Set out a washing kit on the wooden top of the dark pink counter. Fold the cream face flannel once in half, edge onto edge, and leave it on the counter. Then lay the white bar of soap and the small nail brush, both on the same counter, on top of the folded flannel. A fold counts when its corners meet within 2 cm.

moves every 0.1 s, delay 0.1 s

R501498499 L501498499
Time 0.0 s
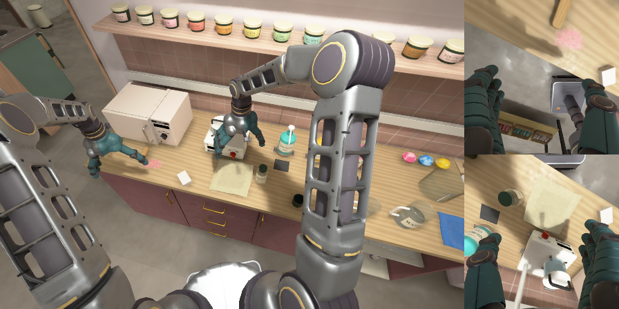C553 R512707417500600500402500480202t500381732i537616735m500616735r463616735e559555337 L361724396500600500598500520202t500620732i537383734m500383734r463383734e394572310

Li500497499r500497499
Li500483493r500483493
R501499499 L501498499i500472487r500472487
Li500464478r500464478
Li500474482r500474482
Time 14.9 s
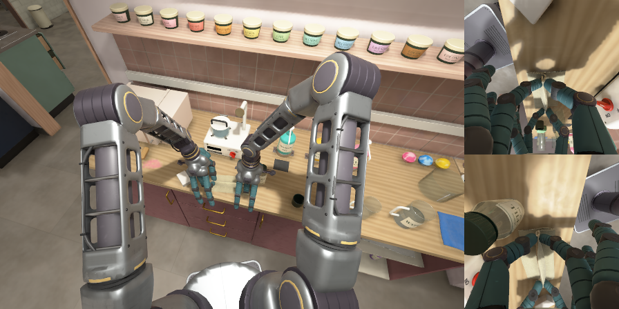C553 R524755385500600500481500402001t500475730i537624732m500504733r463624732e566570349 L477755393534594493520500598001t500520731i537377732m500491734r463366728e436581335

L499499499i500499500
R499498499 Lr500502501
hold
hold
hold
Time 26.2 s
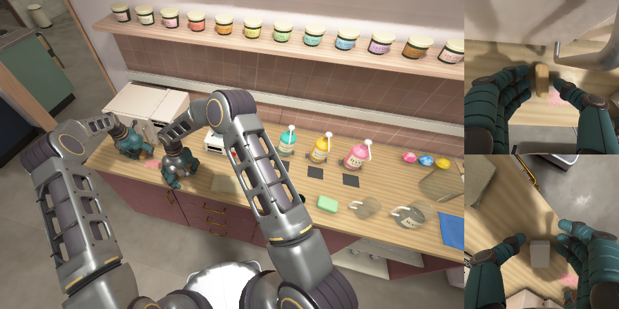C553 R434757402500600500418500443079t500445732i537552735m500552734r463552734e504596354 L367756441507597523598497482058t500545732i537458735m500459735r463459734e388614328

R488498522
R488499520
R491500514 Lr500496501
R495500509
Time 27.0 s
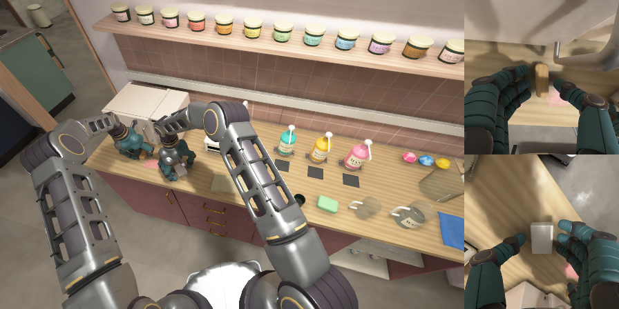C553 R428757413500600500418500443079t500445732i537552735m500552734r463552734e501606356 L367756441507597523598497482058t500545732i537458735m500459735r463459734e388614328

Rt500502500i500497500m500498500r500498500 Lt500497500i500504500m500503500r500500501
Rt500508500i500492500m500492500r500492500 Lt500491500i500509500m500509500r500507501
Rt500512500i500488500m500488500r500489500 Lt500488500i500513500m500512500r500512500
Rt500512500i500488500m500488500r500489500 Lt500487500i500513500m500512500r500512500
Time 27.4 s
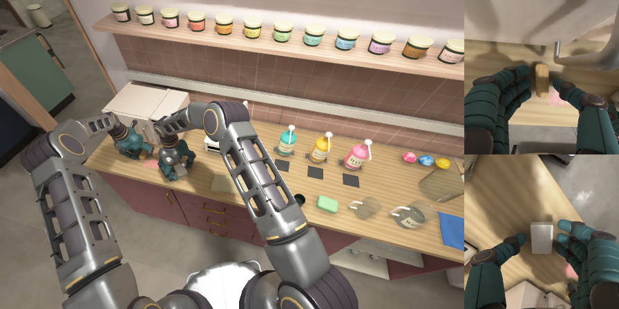C553 R428757413500600500418500443074t500447732i537549735m500549734r463550734e501606356 L367756441507597523598497482051t500542732i537462735m500462735r463460735e388614328

Rt500512500i500488500m500488500r500489500 Lt500487500i500513500m500512500r500513500
Rt500511500i500495500m500490500r500489500 Lt500494500i500506500m500505500r500511500
Rt500501500i500499500m500501500r500501500 Lt500500499i500501499m500500499r500505500
Rt500505498i500498499m500499499r500500499 Lt500497499i500503499m500503499r500501500
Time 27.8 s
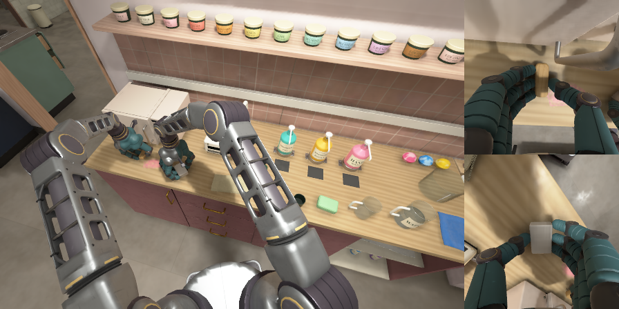C553 R428757413500600500418500443051t500458732i537537735m500537735r463538735e501606356 L367756441507597523598497482030t500531733i537474736m500472736r463474735e388614328

Rt500510496i500495498m500496498r500497498 Lt500491497i500506498m500506498r500502499
Rt500514496i500493498m500493498r500493498 Lt500486496i500508498m500508498r500504498
Rt500513496 Lt500483494i500509497m500509497r500507497
Ri500492498m500492498 Lr500507498
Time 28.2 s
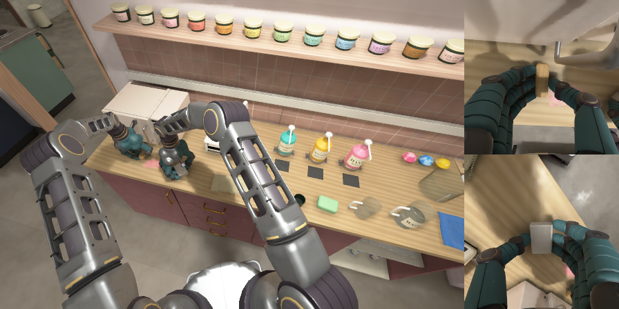C553 R428757413500600500418500443050t500459732i537537735m500538734r463539734e501606356 L367756441507597523598497482029t500530732i537475735m500473735r463475734e388614328

hold
Lt500485495
hold
R501497499 L502499499
R501492499 L502495499
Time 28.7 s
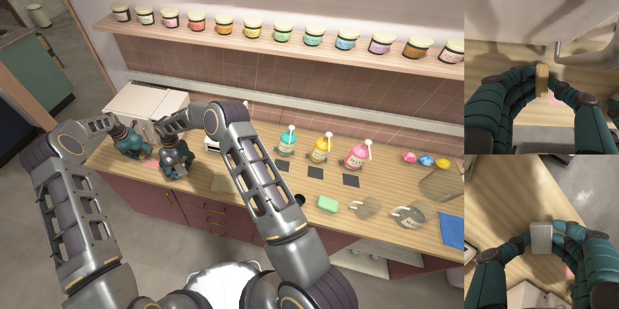C553 R428757413500600500418500443050t500460731i537537735m500538734r463539734e501606356 L367756441507597523598497482028t500529732i537475735m500473735r463475734e388614328

R502485499 L503490499
R505477498500499500500 L503482497
R510471496500498500500 L503475495
R521472491500495500500 L506472488
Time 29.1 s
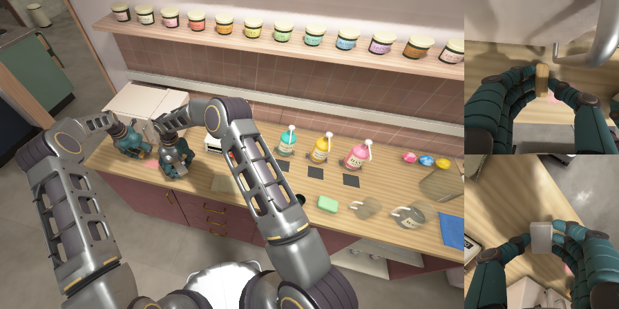C553 R429752413500600500418500442050t500460731i537537735m500538734r463539734e503602355 L367752440508597523598497482028t500529732i537475735m500473735r463475734e388611327

R533477487500492500500 L510473480
R546487482499490500500 L516481470500499500500
R552493481499488500500 L522489463
R554497480499487500500 L530495463499499499500
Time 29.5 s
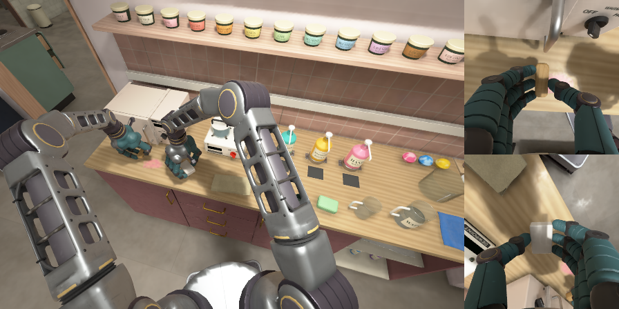C553 R443745408500600501426501433050t500460731i537537735m500538734r463539734e513589354 L372744432507597524598497483028t500529732i537475735m500473735r463475734e388597322

R554497481499487500500 L536496468498499499500
R554497482498487499500 L543497475
R555498484498486499500 L546498480
R556499486498486499500e534490500 L547498482
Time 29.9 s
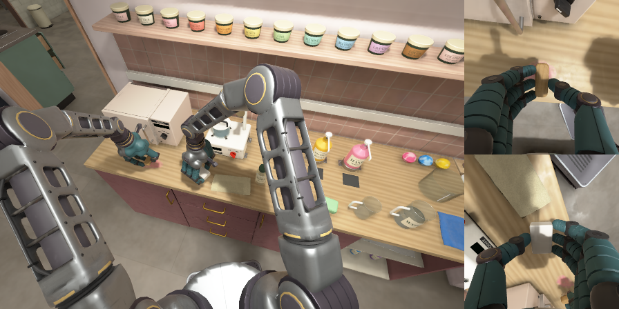C553 R464744401499600501440500420050t500460731i537537735m500538734r463539734e529579353 L386743420507597524599497484028t500529732i537475735m500473735r463475734e391584317

R557499487499485499500e535491499 L547497482499499499500
R556498488499485499500 L547497483
R556499488499485499500 L546497483499499500500
R555499489499486499500 L543497484498500500500
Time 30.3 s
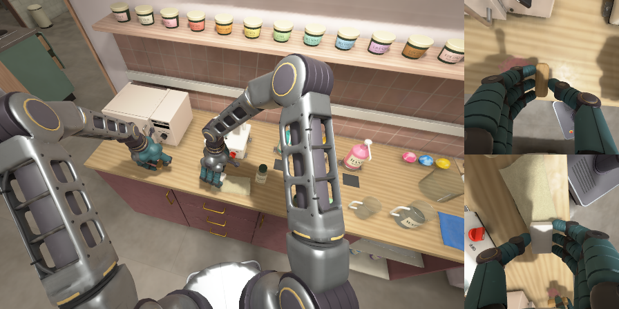C553 R487744396499600501459501409050t500460731i537537735m500538734r463539734e544572352 L405743414507597524599496485028t500529732i537475735m500473735r463475734e400575318

R552499489499487499500 L538497486
R545499490499488499500 L533498488
R538501491499489499500 L529498489
R529505493499492499500 L523498490e513497504
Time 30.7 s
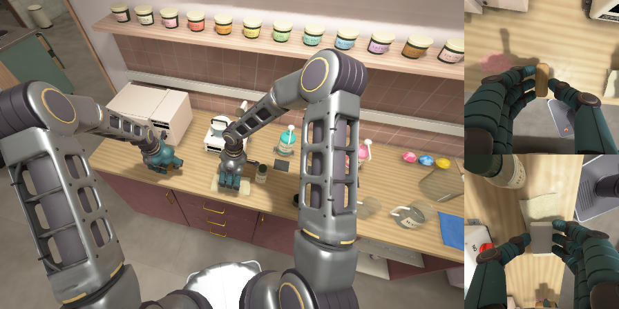C553 R506745393499600501477500403050t500460731i537537735m500538734r463539734e559569349 L419743409507597523599497486028t500529732i537475735m500473735r463475734e410570320

R522509495499495499500 L518498492499499499500e509498503
R512510496500497499500 L513499494e506500503
R505508498500499499500 L509499496e504501503
R500504499 L505499497e501503503
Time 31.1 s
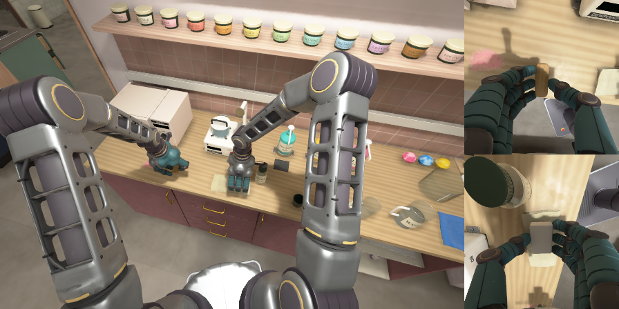C553 R514749391499600500485500401050t500460731i537537735m500538734r463539734e564570349 L426743406507597523599496487028t500529732i537475735m500473735r463475734e416568320

Le499503502
Le498503502
Le498503502
L500497499501500500500e498503502
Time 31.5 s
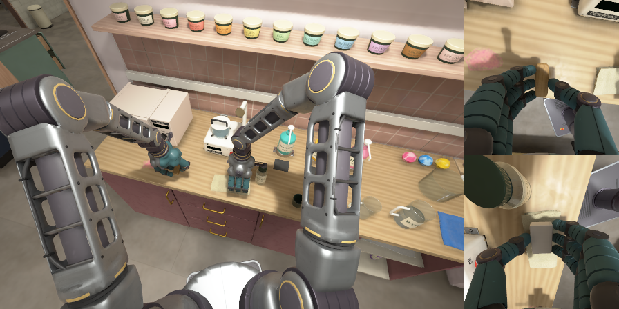C553 R514750391500600500484500401050t500460731i537537735m500538734r463539734e564571350 L427743406507597523599496487028t500529732i537475735m500473735r463475734e417567320

R501498499 Le499503502
hold
hold
R500503499
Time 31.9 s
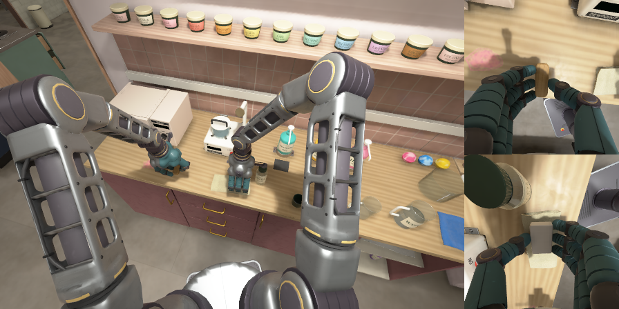C553 R514750391500600500484500401050t500460731i537537735m500538734r463539734e564571350 L427743406507597523599496487028t500529732i537475735m500473735r463475734e416567320

R500507499
R500509498
R500507499
R500504499 L500498499500500501500
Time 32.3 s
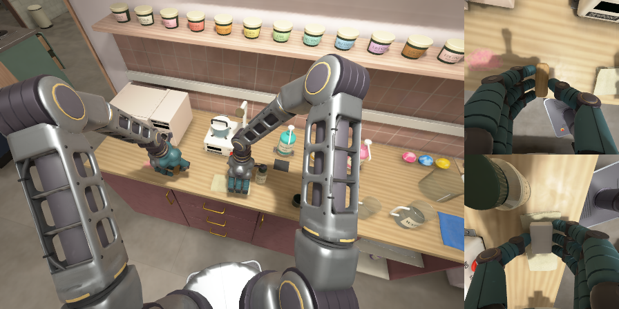C553 R514753391500600500484500401050t500460731i537537735m500538734r463539734e563573352 L427743406507597523599496487028t500529732i537475735m500473735r463475734e416567320

R500503499
hold
L500499498
hold
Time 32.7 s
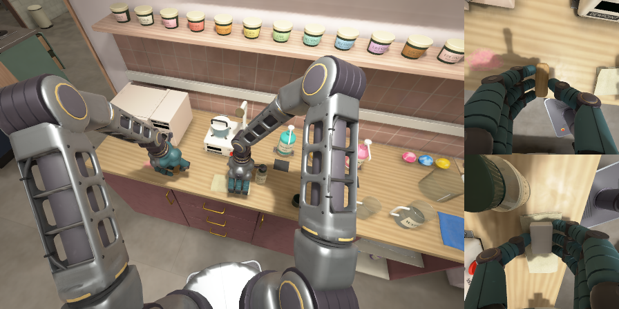C553 R514755391500600500484500401050t500460731i537537735m500538734r463539734e562574353 L427743406506597523599497487028t500529732i537475735m500473735r463475734e417567320

hold
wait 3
R499498498
hold
hold
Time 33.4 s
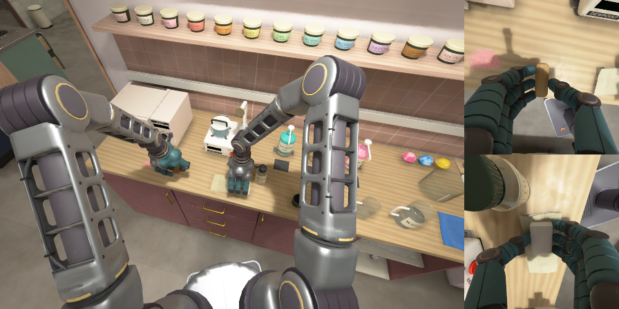C553 R514755391500600500484500401050t500460731i537537735m500538734r463539734e562574353 L427743406506597523599497487028t500529732i537475735m500473735r463475734e418567321

hold
R500499499t500506498i500496499m500496499r500497499
Rt500501500i500499500m500499500r500499500
Rt500499500i500501500m500501500r500501500
Rt500499500i500502500m500502500r500502500
Rt500498500i500503500m500503500r500503500
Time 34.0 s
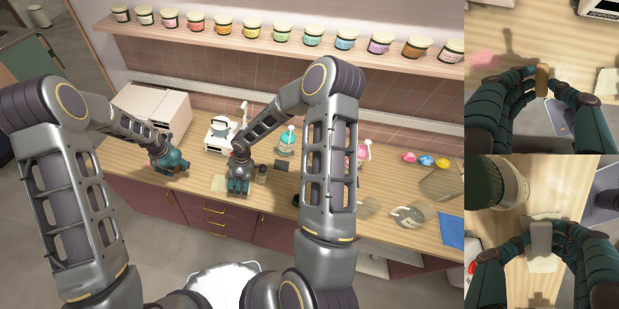C553 R514755391500600500484500401052t500458732i537538735m500539735r463539734e562574353 L427743406506597523599497487028t500529732i537475735m500473735r463475734e418567321

Rt500498500i500503500m500503500r500503500
Rt500491500i500509500m500508500r500508500
Rt500493500r500506500
hold
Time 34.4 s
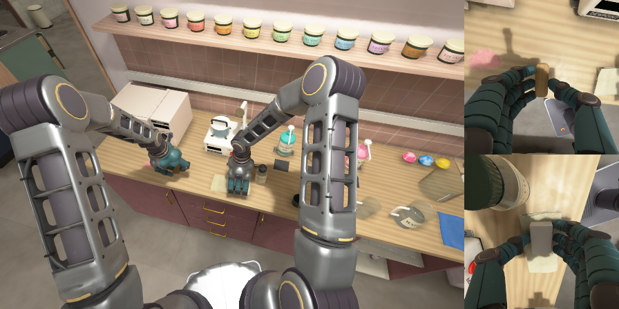C553 R514755391500600500484500401060t500455732i537543735m500543735r463544734e562574353 L427743406506597523599497487028t500529732i537475735m500473735r463475734e418567321

Rt500498500
hold
R500498499
R500494499
R500488499
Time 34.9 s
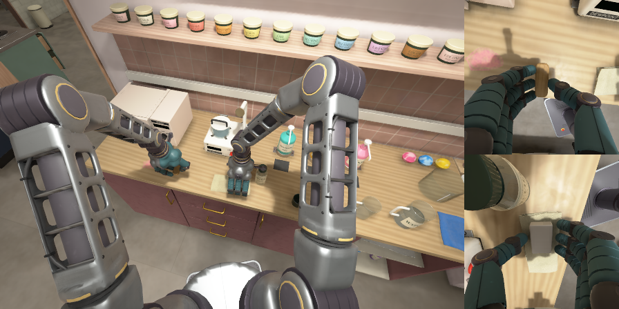C553 R514755391500600500484500401070t500450732i537548735m500548735r463548734e562574353 L427743406506597523599497487028t500529732i537475735m500473735r463475734e418567321

R500480499
R501473498
R504467493 L503498498
R507464485500502500500 L508498497
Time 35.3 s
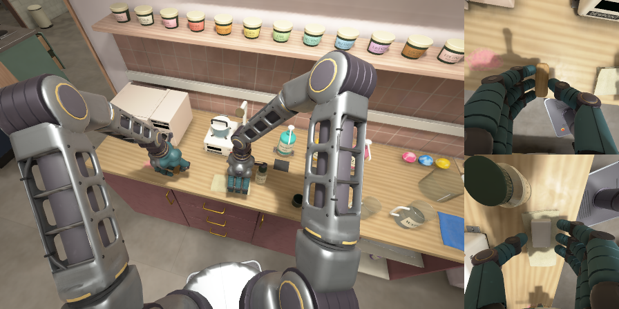C553 R514747391500600500484500401070t500450732i537548735m500548735r463548734e564570349 L427743406506597523599497487028t500529732i537475735m500473735r463475734e418567320

R512466473500503500500 L515498495
R517470462499504500500 L521498494e511500504
R521475455499505500500 L529498492e517499505
R521476453499506500500 L534498491e525498506
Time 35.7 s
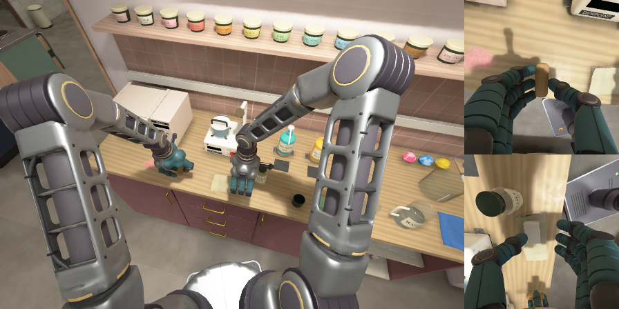C553 R519734379499600501480501402070t500450732i537548735m500548735r463548734e569558338 L433743404507597523599496487028t500529732i537475735m500473735r463475734e421566321

R521477454498505499500 L541498490e533496507
R519477456498505499500 L546499488e538496507
R518480460498504499500 L550499487r500508497e543496506
R516483464498504499500 L553500486
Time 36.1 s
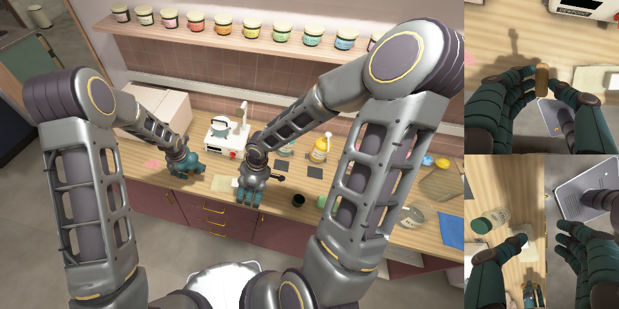C553 R527725362499600502472502404070t500450732i537548735m500548735r463548734e575546323 L450744401507597523599496487028t500529732i537475735m500473735r463475734e432564323

R513486470498503499500 L553499486
R510488476498503499500 L550499487
R507490481 L545500488
R505493486498501500500 L539502489
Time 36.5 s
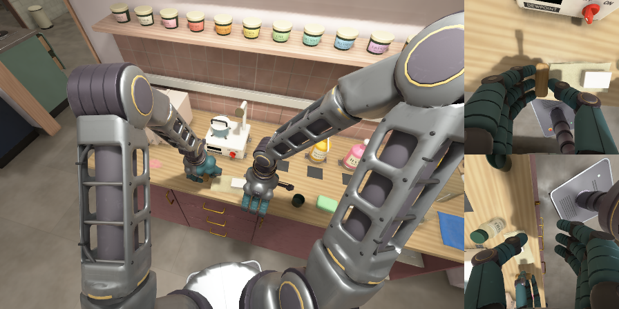C553 R532720351500600502468502405070t500450732i537548735m500548735r463548734e578539312 L471744396506597523599497487028t500529732i537475735m500473735r463475734e451561324

R502495491 L532503491
L524506493
L515509495500501499500
R499499499 L506509497
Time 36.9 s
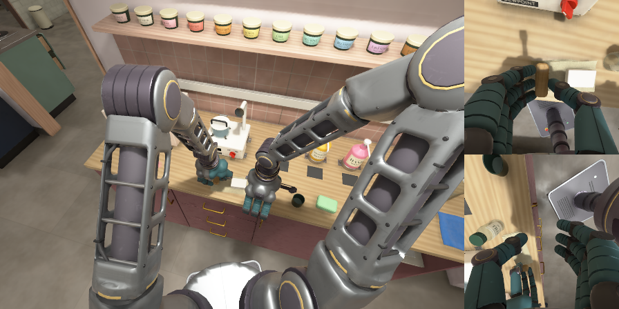C553 R533718348499600501468500405070t500450732i537548735m500548735r463548734e580537308 L483746393506597523599497487028t500529732i537475735m500473735r463475734e464562324

L501506498
hold
hold
L499498499
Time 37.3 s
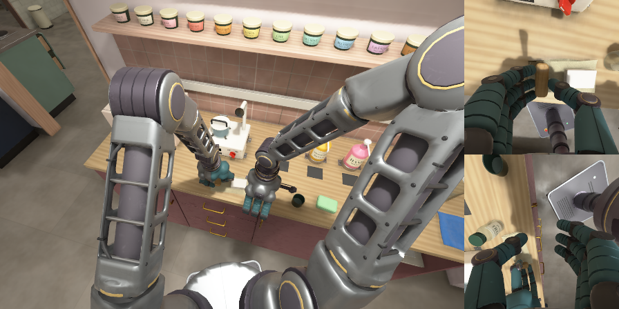C553 R533718348500600500468500405070t500450732i537548735m500548735r463548734e580538308 L485749393507597523599497486028t500529732i537475735m500473735r463475734e466564325

L499499499
hold
hold
L498499498
L497499498
